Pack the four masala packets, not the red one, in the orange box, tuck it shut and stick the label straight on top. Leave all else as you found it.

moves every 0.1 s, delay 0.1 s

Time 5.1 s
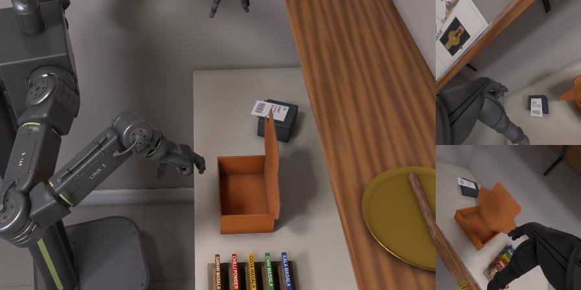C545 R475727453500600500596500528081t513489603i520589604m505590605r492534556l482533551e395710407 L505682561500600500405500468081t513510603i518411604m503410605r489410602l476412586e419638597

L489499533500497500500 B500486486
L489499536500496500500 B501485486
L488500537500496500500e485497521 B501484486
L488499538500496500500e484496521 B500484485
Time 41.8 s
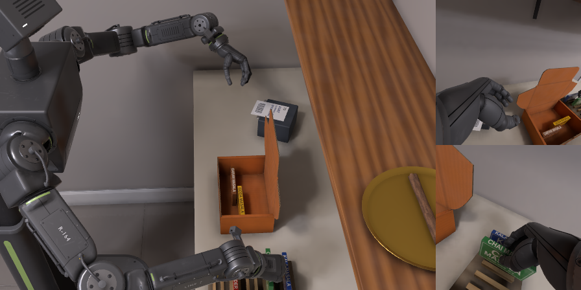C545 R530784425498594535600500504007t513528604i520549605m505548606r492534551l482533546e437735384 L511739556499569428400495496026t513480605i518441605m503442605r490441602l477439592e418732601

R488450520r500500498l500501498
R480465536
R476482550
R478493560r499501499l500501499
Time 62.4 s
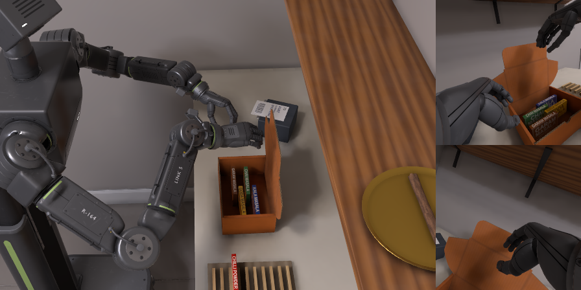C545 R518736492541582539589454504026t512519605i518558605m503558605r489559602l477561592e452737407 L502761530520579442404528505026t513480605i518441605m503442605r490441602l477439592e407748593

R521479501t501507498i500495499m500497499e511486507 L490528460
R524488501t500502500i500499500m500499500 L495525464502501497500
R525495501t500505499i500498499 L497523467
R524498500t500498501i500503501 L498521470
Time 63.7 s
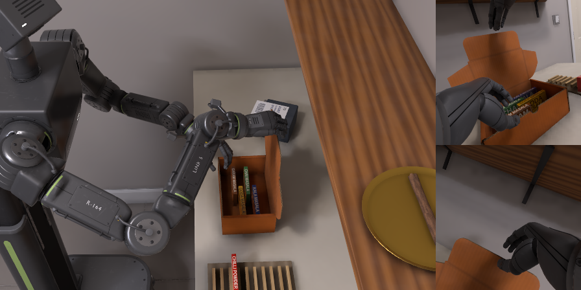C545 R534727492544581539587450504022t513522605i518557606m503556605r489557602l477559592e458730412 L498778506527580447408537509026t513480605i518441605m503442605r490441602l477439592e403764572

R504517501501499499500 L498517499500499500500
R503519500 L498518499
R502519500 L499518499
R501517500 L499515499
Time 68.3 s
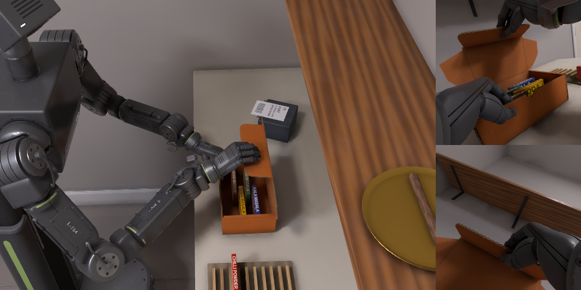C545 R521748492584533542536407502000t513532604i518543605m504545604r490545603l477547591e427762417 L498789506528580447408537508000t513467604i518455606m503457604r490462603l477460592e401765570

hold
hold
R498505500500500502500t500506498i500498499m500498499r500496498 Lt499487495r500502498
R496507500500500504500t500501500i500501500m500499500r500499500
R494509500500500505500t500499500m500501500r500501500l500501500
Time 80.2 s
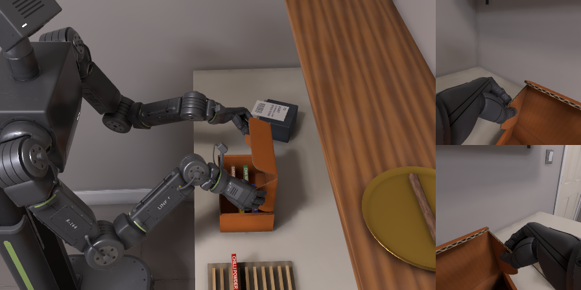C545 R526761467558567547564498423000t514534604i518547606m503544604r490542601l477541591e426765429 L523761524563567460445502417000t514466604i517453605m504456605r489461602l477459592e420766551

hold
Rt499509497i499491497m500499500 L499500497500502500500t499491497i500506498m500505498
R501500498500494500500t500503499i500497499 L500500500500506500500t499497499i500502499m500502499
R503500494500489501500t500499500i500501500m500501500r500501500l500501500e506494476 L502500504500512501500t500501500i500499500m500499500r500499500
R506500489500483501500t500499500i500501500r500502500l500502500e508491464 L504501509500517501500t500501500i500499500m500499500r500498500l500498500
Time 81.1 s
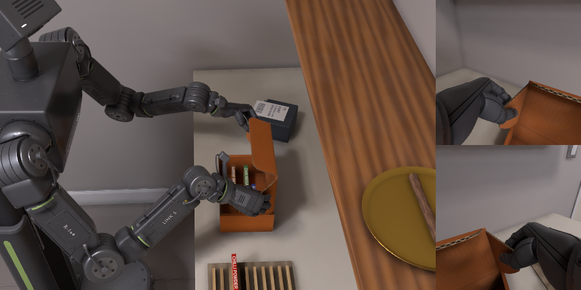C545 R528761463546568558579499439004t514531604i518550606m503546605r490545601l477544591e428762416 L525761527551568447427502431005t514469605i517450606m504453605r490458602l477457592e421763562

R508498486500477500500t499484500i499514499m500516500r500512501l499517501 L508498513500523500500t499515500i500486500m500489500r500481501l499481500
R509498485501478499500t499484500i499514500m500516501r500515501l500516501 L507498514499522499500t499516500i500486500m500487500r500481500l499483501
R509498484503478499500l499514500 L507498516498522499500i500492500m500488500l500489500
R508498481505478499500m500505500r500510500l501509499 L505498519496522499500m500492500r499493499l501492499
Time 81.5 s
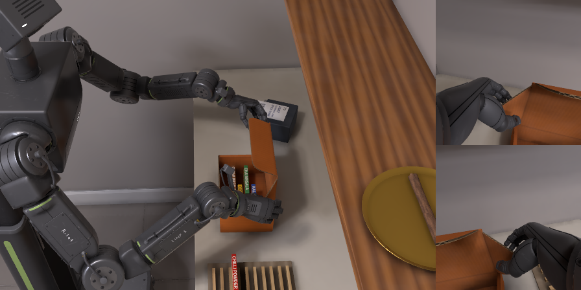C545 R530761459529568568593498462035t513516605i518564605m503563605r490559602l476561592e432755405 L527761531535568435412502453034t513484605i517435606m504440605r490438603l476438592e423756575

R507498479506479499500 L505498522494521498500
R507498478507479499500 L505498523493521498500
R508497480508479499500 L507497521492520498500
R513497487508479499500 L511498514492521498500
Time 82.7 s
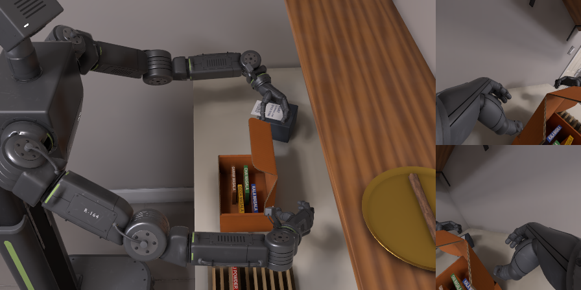C545 R544760454476551583596498528045t513510604i517568606m503568605r490569602l477570591e459730414 L539760539485551415402502519045t513490605i517432605m504432605r489431602l477430591e450735570

L497499499501500500500
hold
hold
hold
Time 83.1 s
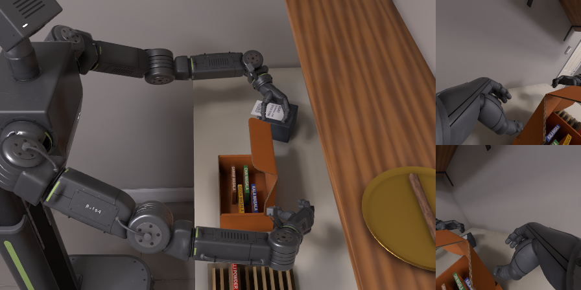C545 R544760454474550582595498531045t513510604i517568606m503568605r490569602l477570591e460727416 L540760538483550415402502521045t513490605i517432605m504432605r489431602l477430591e451734569

hold
hold
R496498499
L497498499
R496498500
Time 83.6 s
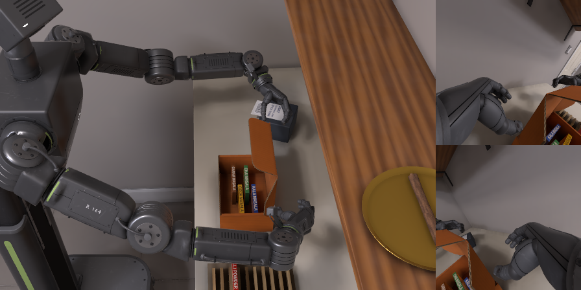C545 R544760454474550582595498531045t513510604i517568606m503568605r490569602l477570591e460728415 L540760538483551415402502521045t513490605i517432605m504432605r489431602l477430591e451734569

hold
L498499500
hold
hold
R493499502500501501500 L494499497
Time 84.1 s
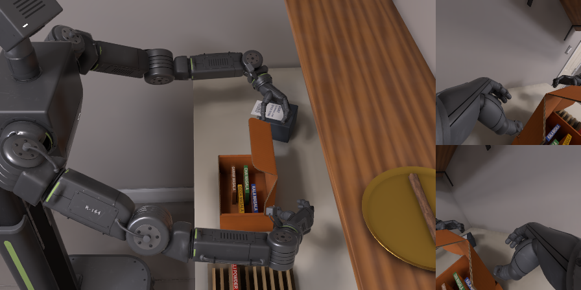C545 R544760454474550582595498531045t513510604i517568606m503568605r490569602l477570591e460728415 L540760538483551415402502521045t513490605i517432605m504432605r489431602l477430591e451734570

R487499505500502501500e486518485 L489499495500501501500
R481500509500502501500 L483499492500502502500
R477499512500502501500 L481499490
R477499514 L482499488
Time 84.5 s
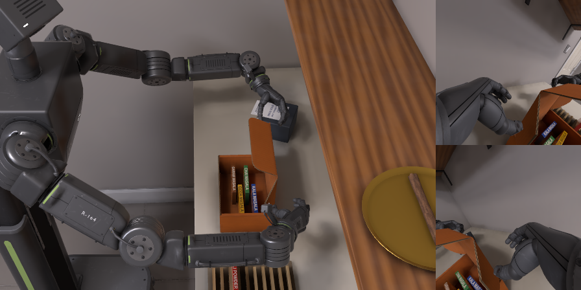C545 R540760456475551583596499529045t513510604i517568606m503568605r490569602l477570591e455734411 L536760536481550416403501522045t513490605i517432605m504432605r489431602l477430591e448737571

R479499515 L486500488
R482500517 L489500486
R485500519 L490500483
R488499520 L491499480
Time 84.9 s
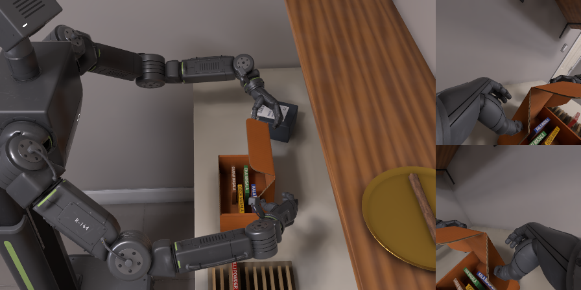C545 R534760461476551583596500528045t513510604i517568606m503568605r490569602l477570591e449740406 L532760532480550416403500523045t512490605i517432605m504432605r489431602l477430591e444741573

R491499521 L493499478
R494499522 L495499477t501499500e500503496
R495500522500500499500t501501500 L496500478500500499500
R491502516500500493500 L491502484500500493500
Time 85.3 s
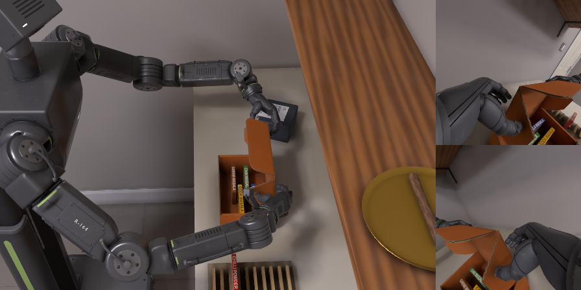C545 R531760468475550583596500529046t512510604i517568606m503568605r490569602l477570591e447743406 L530760525480550416403500523046t512491605i517432605m504432605r489431602l477430591e442744572

R485504509501501485500 L485504490500500485500
R480505503501501480500 L480505496500500480500t501498500
R478507500501500477500 L478506498500500477500t501498500
R478508499501500476500 L478508499500500477500
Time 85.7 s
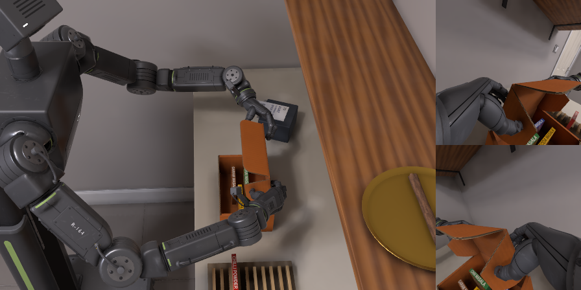C545 R527762471484553583595484528045t512510604i517568606m503568605r490569602l477570591e442747406 L526762522488553416404516523045t513489604i517432605m504432605r489431602l477430591e437748573

R479511499501500476500 L479511499500500476500
R479512499501500476500t501501501 L480512500500500476500i501500500
R480514499500500477500 L480514500500500476500i501501500
R481515498500500477500i500498499 L481515501501500477500
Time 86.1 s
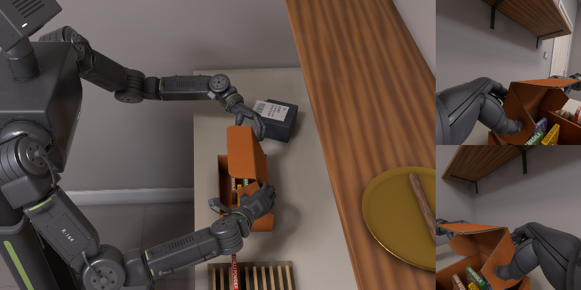C545 R521765471499555584587459528046t513511605i517570606m503568605r490569602l477570591e432755405 L520765522503555416412542524045t513489604i518431605m504432605r489431602l477430591e426756572

R482516498501500476500i500497499 L482516501501500477500i500502500
R483517497501500476500 L483517502500500476500
R484518497501500477500i500497500 L485518502500500477500
R487517497501500480500t500500499 L487516501500500479500i499503500
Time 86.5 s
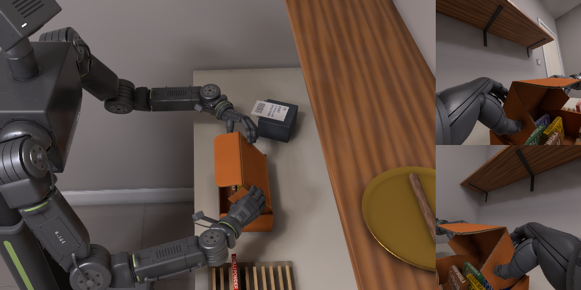C545 R516770470514553584572437528046t513511605i518569605m503568605r490569602l477570591e423762410 L515770523518552417427564524045t513489604i518431605m504432605r489431602l477430591e418762567

R489514498501500483500i500496500 L489513500500500483500
R493509499500500489500 L493508500
Ri500496500 L496504500500500495500
Rt501501500i500496500 Lt501500500i500503499
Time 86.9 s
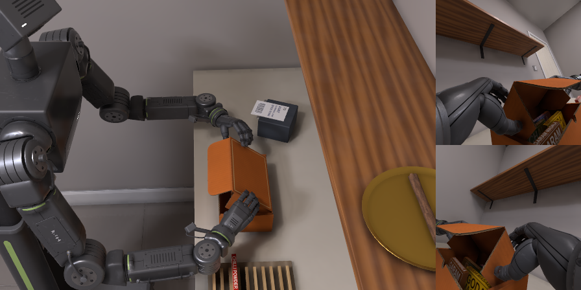C545 R513774470523549584559424528046t512510604i518569605m503568605r490569602l477570591e418766416 L512774523527548417439576524045t513489604i517431606m504432605r489431602l477430591e414766562

hold
Rt501502500i500496500
Li500503500
Ri499495500
hold
R500500500 L500500500
R501500500 Lt501499500
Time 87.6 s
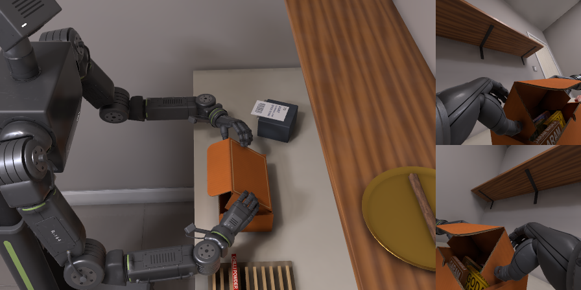C545 R513775470523549584559424528046t512510604i518568605m503568605r490569602l477570591e418766416 L512775523528548417440576524046t512490604i518432605m504432605r489431602l477430591e414766561

Rt501503500
hold
hold
R499500500t501500501i500499500m500502500r500503500l500503500 L497495504501497503500t501501500i500499501m500497500r500497500l500497500
R498500500t501493501i500507500m500508500r500508500l501505500 L495490510501495507500t500506500i500494501m500494500r500494500l500496500
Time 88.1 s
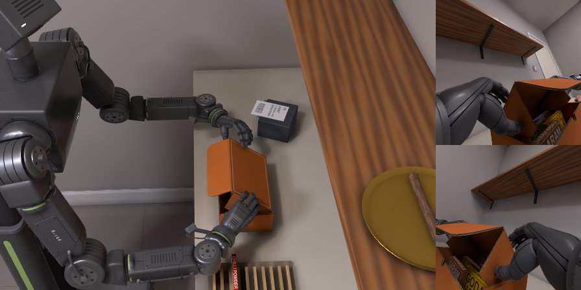C545 R513775470523549584559424528045t513510604i517567605m503568605r490569602l477570591e418766416 L512775523528548417440576524046t513490604i518432605m504432605r489431602l477430591e415766561

Rt501491500i500509500l501505500 L492483517502491512500t501507500i500493500m500494500
R497500500t501491500i500508500 L490478521502489515500t500505500e478492535
Rt500494499i500505500l500502499 L489473520503487516500e478486543
R498501500l499502499 L488470515505487515500t499500500
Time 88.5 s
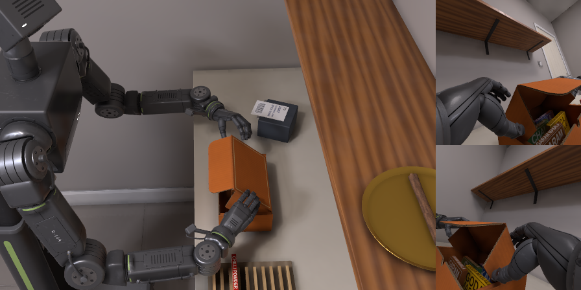C545 R513775469523549584559424528061t513503605i518577605m503576605r490576602l477576591e418766416 L510771528529554421429568520058t513496604i518426606m504426605r489426602l477426591e409765568

R499501500m500499500r500499500l499500500 L488466508506486514500
R500503500t500507501i500496500m500498500r500495500l499498500 L488463501508486513500e492473541
R500503500t500514501i500492501m500496500 L488462495508486512500e498481526
R500504500t500515501i500491501 L489464490509486512500
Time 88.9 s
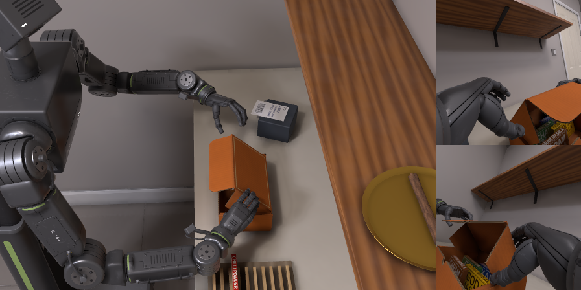C545 R513775469523549584559424528065t513500604i518579605m503576605r490575602l477574592e418766416 L507761532530565430416553513059t512496604i518425605m504425605r489426602l477426591e403757584

R500504500t501510500m500495500r500498500l499500499 L492470480510486512500
R500504500t501504500i499494500r500497500l499500499 L495477469510487512500
Rt501499500r500497500l499499499 L499487455510489512500
R500503500t500497500i500497500l500501499 L501495445510491511500
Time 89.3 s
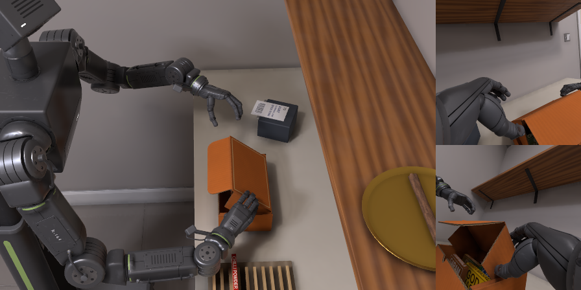C545 R513776470524549584559424528050t512512605i518575606m503573605r490571602l477569593e418766417 L503751526530576442408539505059t512496604i518425605m504425605r489426602l477426591e407757583

Rt500496500l500502498 L501500439510492511500
R499502500t500496500i500499500m500499500 L501503438510493510500
Rt500496500 L499509446507495508500
Rt500496499 L497515456
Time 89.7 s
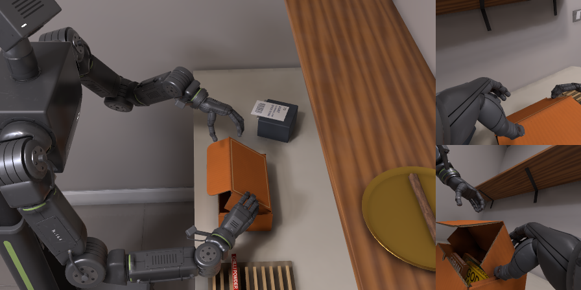C545 R513777470523549584559424528052t512509605i518575606m503573605r490569602l478569593e419766417 L504750510525585453404528499059t512496604i518425605m504425605r489426602l477426591e421761566

Rt500495499m500499500 L495518469502499502500
Ri500499500 L495517478
L496511487
Rt500495500
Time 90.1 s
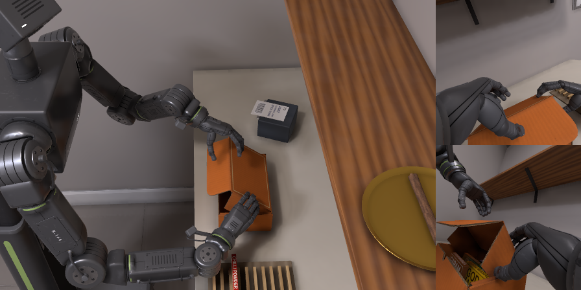C545 R513777469523549584559424528052t512509605i518575606m503573605r490569602l477570591e418766417 L503755496522588458403523497059t512496604i518425605m504425605r489426602l477426591e424764556

Rm500499500
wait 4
L500500501
hold
hold
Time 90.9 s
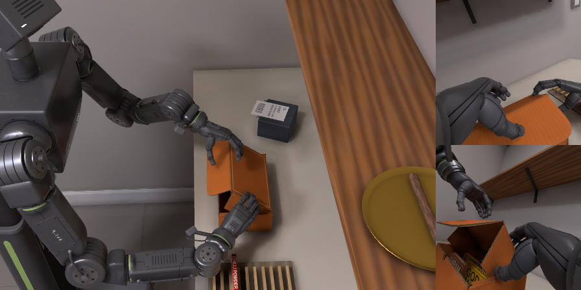C545 R513777469523549584559424528053t513509604i518575606m503573605r490569602l477570591e418766417 L503757494522588458403523497059t512496604i518425605m504425605r489426602l477426591e423764555

hold
L499504501500500497500
L498510502500500493500
L498516502500500490500
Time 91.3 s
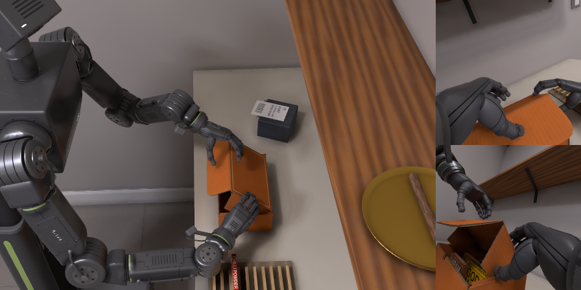C545 R513777469523549584559424528053t513509604i518575606m503573605r490569602l477570591e418766417 L503758494523588458403524497059t512496604i518425605m504425605r489426602l477426591e423764555

L498520502500501488500
L501520502500501487500
L504518501500500488500
L508515501500500495500
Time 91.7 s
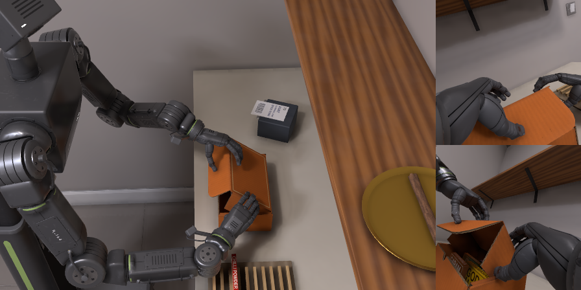C545 R513777469523549584559424528053t512509604i518575606m503573605r490569602l477570591e418766417 L504764494534584458407537498058t513496605i518425605m504425605r489426602l477426591e415767558

L512512500500500502500
L515511501500500509500
L516509501500500513500
L514507501500500514500
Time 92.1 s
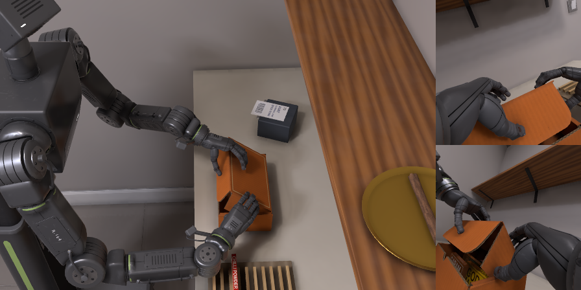C545 R513777469523549584559424528052t512509604i518575606m503573605r490569602l477570591e418766417 L508769495532585458406534498060t513497604i518425605m504425605r489426602l477426591e415767557

L512505500500500513500t499498500
hold
L504501500500500504500t498495500
hold
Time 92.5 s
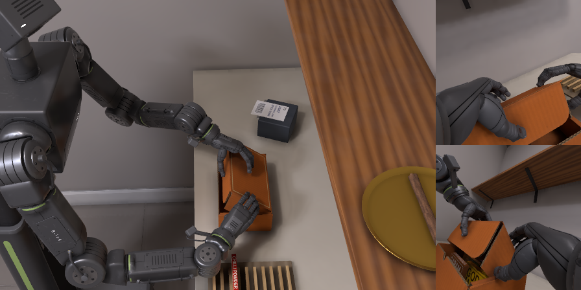C545 R513777469523549584559424528052t513509604i518575606m503573605r490569602l477570591e418766417 L511771495520589458402521498062t513500604i518425605m504425605r489426602l477426591e423764556

Lt498493501
hold
Lt499493501
Lt499493500
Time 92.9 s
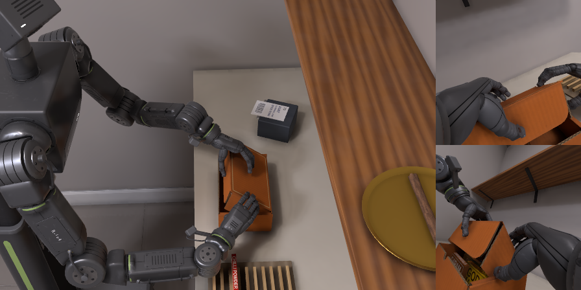C545 R513777469523549584559424528052t513509604i518575606m503573605r490569602l477570591e418766417 L511771495519589458402520498060t513498605i518425605m504425605r489426602l477426591e423764556

Lt499493500
Lt499493500
L498502500
L496505500500500498500
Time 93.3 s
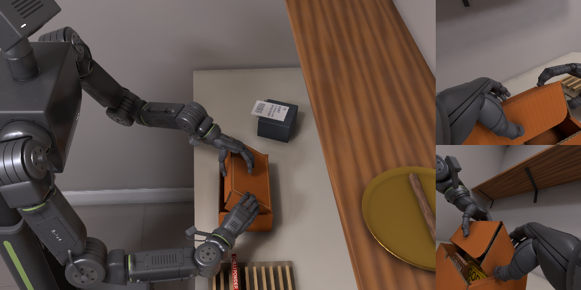C545 R513777469523549584559424528053t513509605i518575606m503573605r490569602l477570591e418766417 L511771495519589458402520498058t512496604i518425605m504425605r489426602l477426591e423764556

L493509500500501496500
Rt500494500i500501500m500503500r500508500l499502500 L490511500500501493500
Rt500495500i499500500m500502500r500506500l499506500 L488513500500501490500r500500501
Rt500491500i500502500m500504500r500507500l500507499 L488513500500500488500t500497500
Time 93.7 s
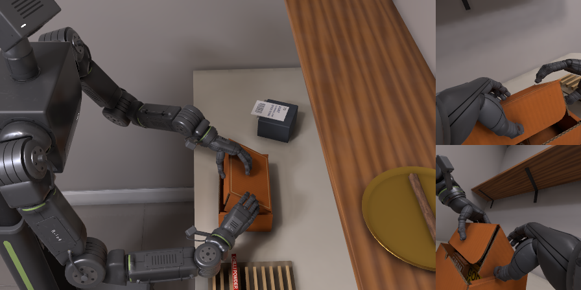C545 R513777469523549584559424528053t513509605i518575606m503574605r490573602l477572592e418766417 L509773495523588458403525499057t512494605i518425605m504425605r489423602l477426591e420765557

Rt499490500m500502500l500505499 L489512500500500488500r500502501
Rt499488500 L491511500500500490500m500502500r500504500l500499500
Rt499487499 L493507500t500498500l500499500
Rt499486498 Lm500503499r501506500l500500501
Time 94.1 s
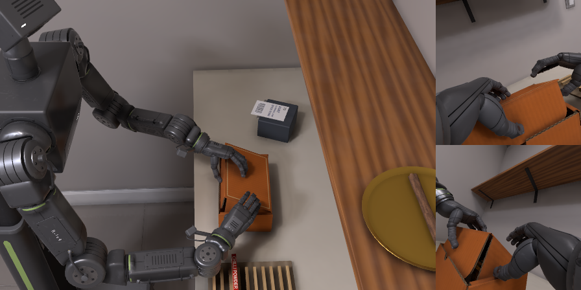C545 R513777469523549584559424528055t513509605i518576606m503576605r490577602l477578591e419766417 L507777495534584458407537499058t513495604i518425605m504423606r489421602l477424591e412768557

Rt499485498 Lm499504499r501507500l500499500
Rt499484498 Lm499505499
Rt499483498 Lt499498500r500508500
Rt499482497 Lm500505500
Rt499482497 L498503499500500501500t500504501i500495500m500499501r500502501l500495498
Rt498481497 L498505499501501503500t500509500i500491500m500494501r500497501l500493497
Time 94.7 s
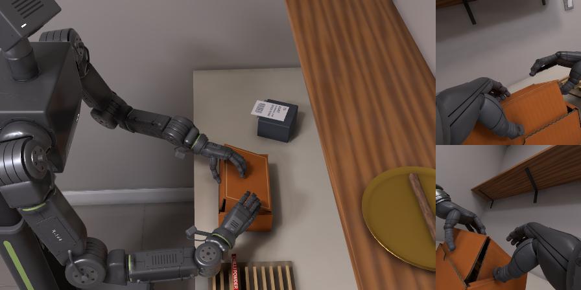C545 R513777469523549584559424528057t513507605i518577606m503576605r490577602l477578591e419766417 L506777495535584458408539499059t512496604i518425605m503424605r490423602l477423591e411768557

Rt498481497 L496508498503501506500t500510500m500492501r500496501
Rt498481496 L493511498505500508500t500506500m500493500r500497501e507498501
Rt499480496 L492513498506499509500m500496500r499499501
R499503500t499479495 L492514498505499510500r499500501
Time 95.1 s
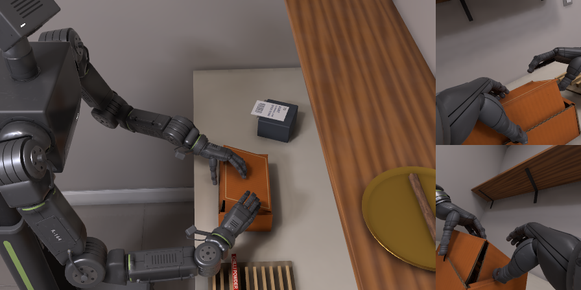C545 R513777470524549584559424528058t513506605i518577606m503576605r490577602l477578591e419766417 L505779495531586460406534501077t512506605i518416605m503416606r490417602l477417588e412768557

Rt499478495 L493513498504499510500t500499500m500501500
L494513499502499509500r499502500
Rt498482496 L495511499501500506500
Rt498484496 L497508499r499504500
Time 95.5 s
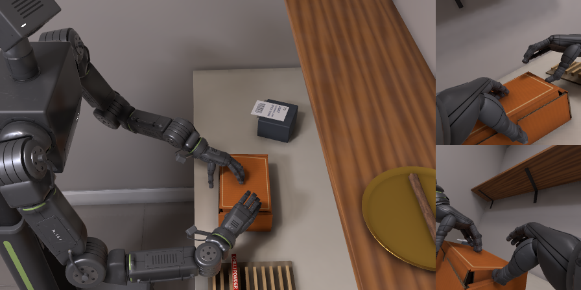C545 R514777469524549584559424528059t514505604i518577606m503576605r490577602l477578591e419766417 L503783494523591465403524501077t512505605i518416605m503414605r490414602l477416588e413767557

Rt498486496 L498506500m500503500
L498504500500500501500r499505501
Lm500504500
Lr499506501
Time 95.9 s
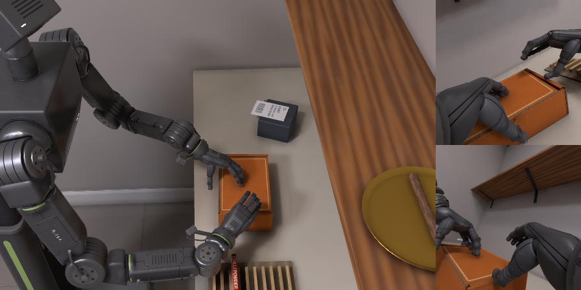C545 R513777469523549584559424528059t514505603i518577606m503576605r490577602l477578591e419766417 L502785494521592466403523501077t512505605i518416605m504414605r490413602l477416588e413768557

hold
Lm500504500r499507501
R499500500t497487498 L499502500t500498500i500503500m500505500l500502501
R499491496 L499500499t500492500i500508500m500509500r500511501l500507503
R499481491e499497485 L499498499t500489500i500512500m500513501r500514501l500510503
R500476487497501503500t497490498 L498495499t500490500i500511500m499513501r500514501l500510502
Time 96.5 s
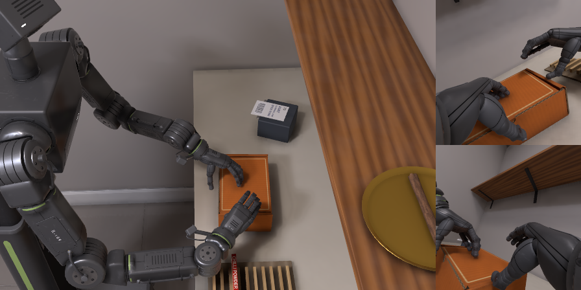C545 R513776469523549584559424528063t514501602i518577606m503576605r490577602l477578591e419766417 L502785494521592466403523501071t512502605i518420605m504417605r490414601l477419589e413768556

R502475486493501506500t499503502 L498493500t500490500i500511500m499512501r500513500l500510501
R503481489489501509500t501508503 L498491500t500489500i500512500m500512500r499512500l500512500
R504486492486501511500t501509503 L499489500t500490500i500511500m500512500r499512500l500511500
R504490494485501512500 L499488500t500491500i500506500m500506500r500511500l500505500
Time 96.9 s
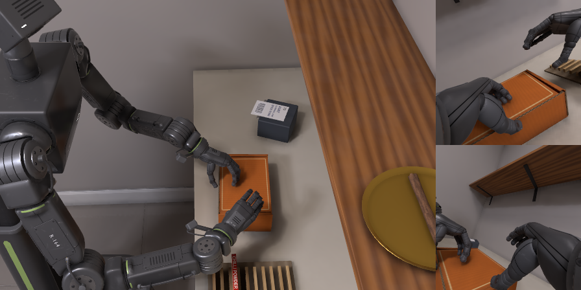C545 R514769464520558579565431534066t512498604i518577606m503576605r490577602l477578591e419763407 L502783494520592466402522501038t512487605i518437606m503434606r489432602l477436592e414768556

R504492494484501513500 L499488500t500497500i500503500m500506500r500505500l500502500
R504493494484501513500 L498488500t500499500m500501500r500504500
R505494493484502513500 L498489500t501496499i500504499m500503499
R505494493484502513500 L499489501t500497500i500501500
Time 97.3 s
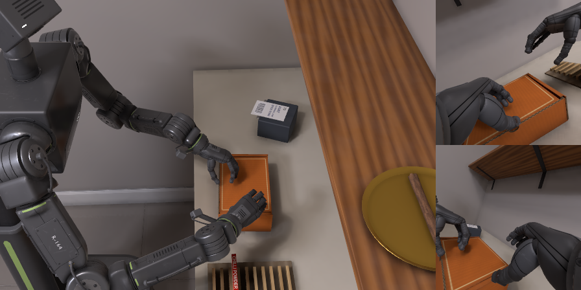C545 R516767462511574567574449544062t512502604i518577606m503576605r490577602l477578591e425756397 L502779494520592466402521501028t512481605i518442606m503441606r489440602l477440592e415767556

R505494493484502513500 L499489501t500498500
R505494494486502511500 L499490501
R504495496488501509500 L499491500
R502497497492501506500
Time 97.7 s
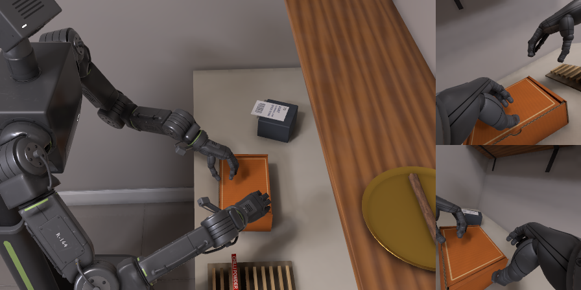C545 R517766459501585553581468549062t512502604i518577606m503576605r490577602l477578591e432748393 L502776494520592466402522501024t513479605i518443606m503442605r489442602l477440592e416767556

R500498499
hold
hold
hold
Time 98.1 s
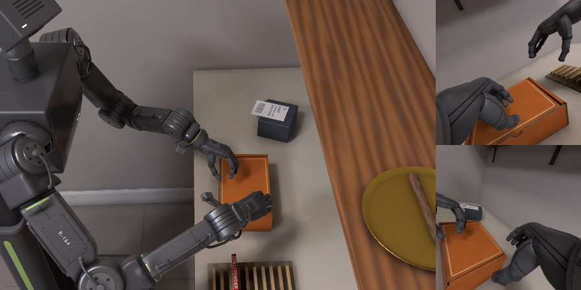C545 R518765459498588548582474550062t512502604i518577606m503576605r490577602l477578591e434746393 L502775494520592466402521501024t513479605i518443606m503442605r489442602l477440592e417767556

hold
hold
R499500502
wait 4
R499499500 B500501499
